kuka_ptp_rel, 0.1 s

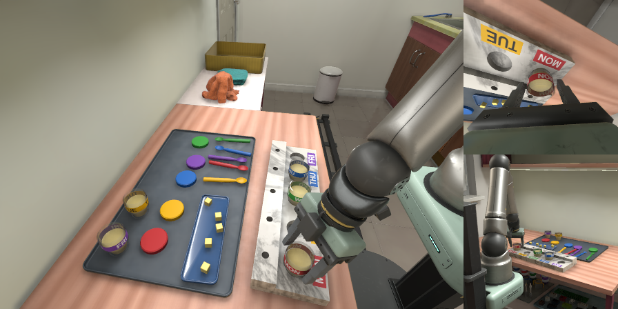R joints -27 21 0 129 -7 9 10, 449 210 62, 32 14 -94, -42 91 0, 66. Torso joints 475. Base. Camera 549 442 491, 10 -77 -63, -99 -13 1

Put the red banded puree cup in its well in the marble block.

PTP_REL {A1 0.22, A2 -0.22, A3 0.13, A4 0.12, A5 0.02, A6 0.09, A7 -0.13}
